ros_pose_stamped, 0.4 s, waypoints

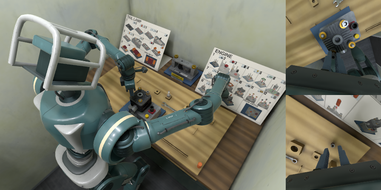R 615 -337 70, 0 0 -100, 69 -72 1, 27. L 315 10 206, 0 0 -100, -65 -76 0, 12. Base. Camera -91 -494 947, 45 46 -77, 66 -75 -7
right_pose: {position: {x: 0.6154, y: -0.3370, z: 0.0703}, orientation: {x: 0.927, y: 0.375, z: 0.002, w: 0.002}}
right_gripper: {position: 0.0273}
left_pose: {position: {x: 0.3146, y: 0.0096, z: 0.2064}, orientation: {x: 0.939, y: -0.345, z: 0.001, w: 0.002}}
left_gripper: {position: 0.0119}
base: {forward: 0.0000, left: 0.0000, turn_left: 0.000}

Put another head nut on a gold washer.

right_pose: {position: {x: 0.6155, y: -0.3367, z: 0.0706}, orientation: {x: 0.927, y: 0.375, z: 0.001, w: 0.002}}
left_pose: {position: {x: 0.3155, y: 0.0107, z: 0.2044}, orientation: {x: 0.662, y: -0.750, z: 0.004, w: 0.000}}
left_gripper: {position: 0.0000}
base: {forward: 0.0001, left: -0.0001, turn_left: 0.000}
